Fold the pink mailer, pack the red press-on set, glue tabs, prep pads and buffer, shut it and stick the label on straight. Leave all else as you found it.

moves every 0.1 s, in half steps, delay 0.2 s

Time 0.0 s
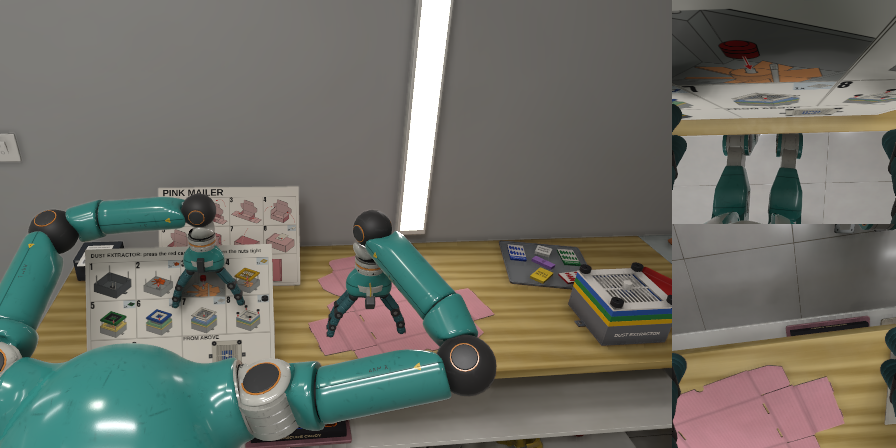C529 R518682465499600500400499497126t500425646i512574647m488574647e553650404 L429693499500600500600500502126t500575645i512426647m488426647e355643488

hold
L505500486
L516500463
L523500447
L525500446
L516500460
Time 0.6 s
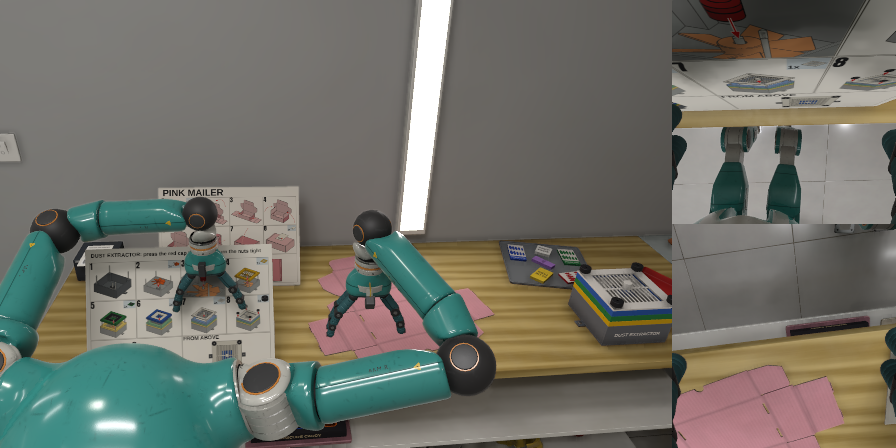C529 R518682465499600500400499497126t500425646i512574647m488574647e553650404 L432693493500600500600500502126t500575645i512426647m488426647e357642488

L507500482
hold
hold
hold
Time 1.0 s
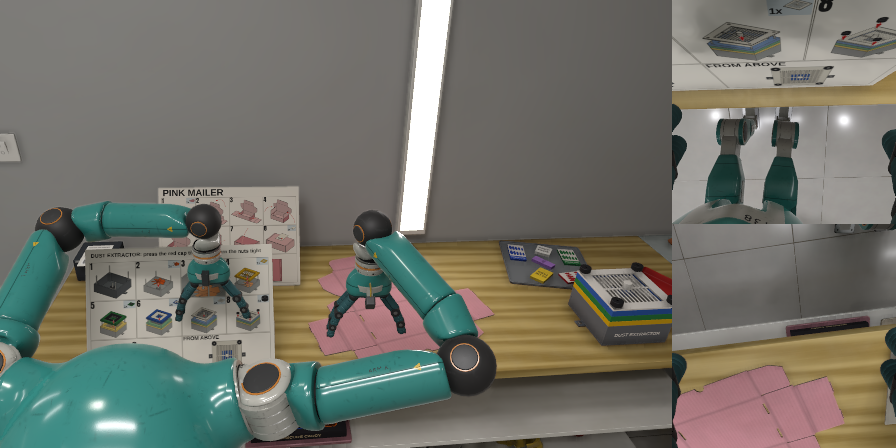C529 R518682465499600500400499497126t500425646i512574647m488574647e553650404 L434693487500600500600500502126t500575645i512426647m488426647e359641488

hold
B500498500
B500495500
B500492501
B500490501
B500488501
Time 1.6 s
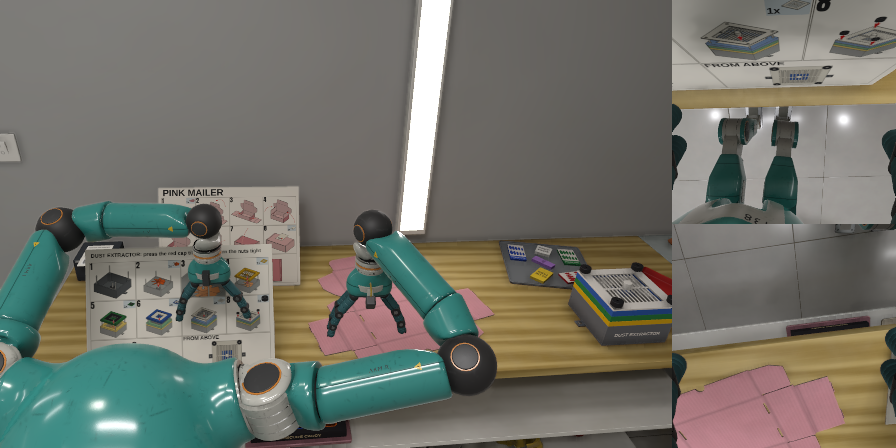C529 R519682465499600500400499497126t500425646i512574647m488574647e554650404 L435693487500600500600500502126t500575645i512426647m488426647e360641488

B500486501
B500484501
B500482501
B500480502
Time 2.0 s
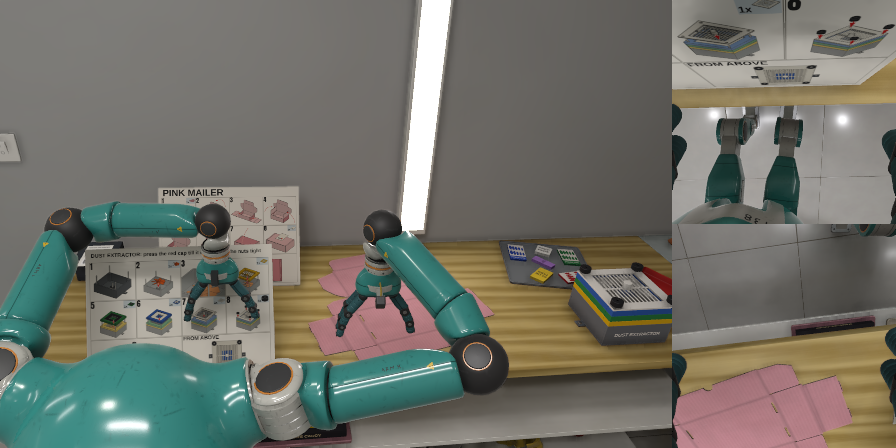C529 R524682465499600500400499496126t500425646i512574647m488574647e559650405 L440693488500600500600500503126t500575645i512426647m488426647e365642488

B499478502
B499476502
B500474502
B500472502
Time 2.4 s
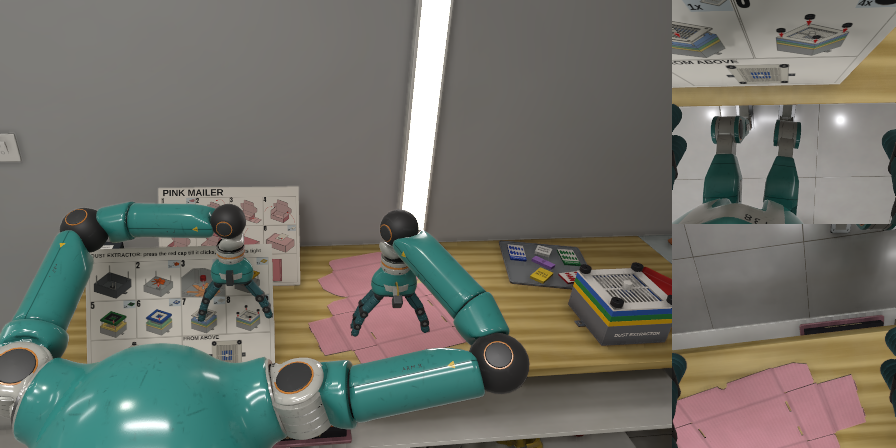C529 R534682466499600500400499496126t500425646i512574647m488574647e570650406 L449693488500600500600500503126t500575645i512426647m488426647e375642488

B500470502
B500469502
B500468503
B500466503
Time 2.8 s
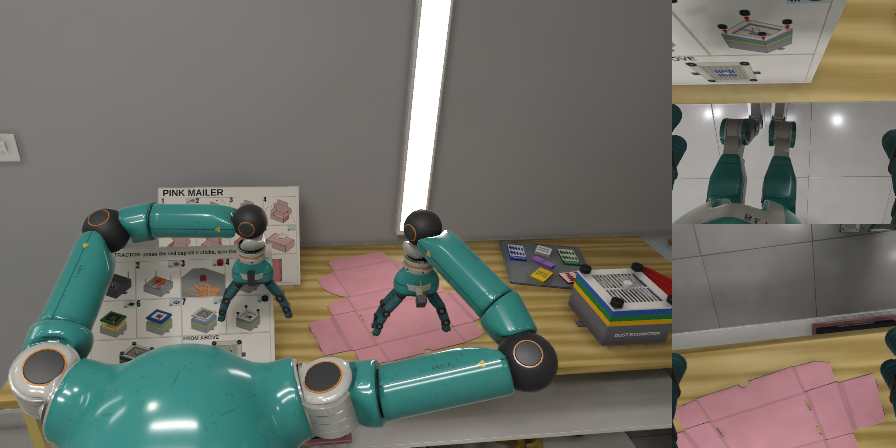C529 R544682467499600500400499495126t500425646i512574647m488574647e579650407 L459693488500600500600500504126t500575645i512426647m488426647e384642488

B500465503
B499464503
B499463503
B500462503
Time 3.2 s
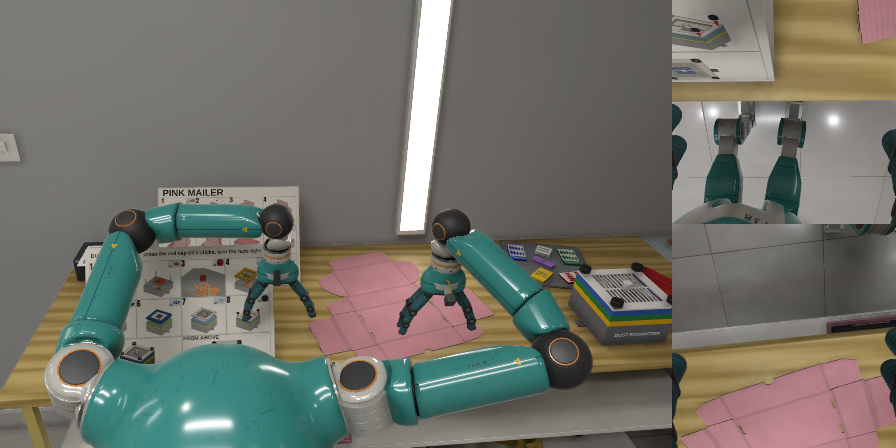C529 R558682468499600500400499494126t500425646i512574647m488574647e594650409 L473693489500600500600500505126t500575645i512426647m488426647e398642488

B500461503
B500461503
B500461503
B500460503
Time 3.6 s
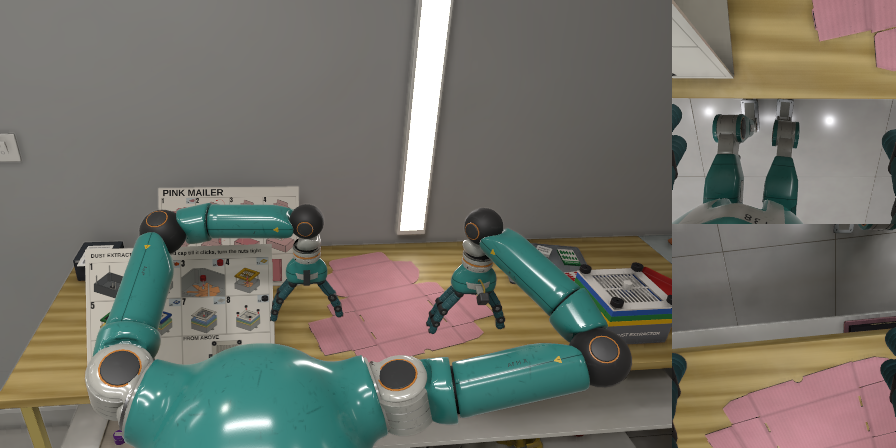C529 R576682470499600500400499493126t500425646i512574647m488574647e615650411 L491693490500600500600500506126t500575645i512426647m488426647e418642488

B499459503
B499460503
B500460503
B500460503
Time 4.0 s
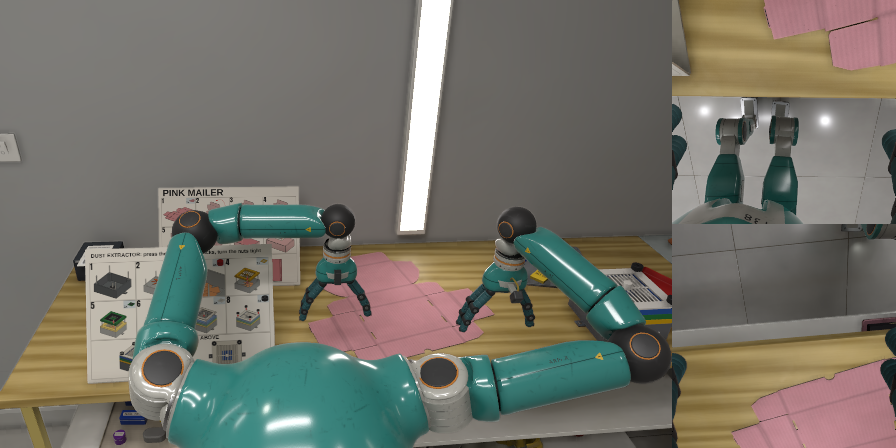C529 R593682472499600500400499492126t500425646i512574647m488574647e632650414 L508693491500600500600500506126t500575645i512426647m488426647e435642489

B500461503
B500461503
B500461503
B500463503
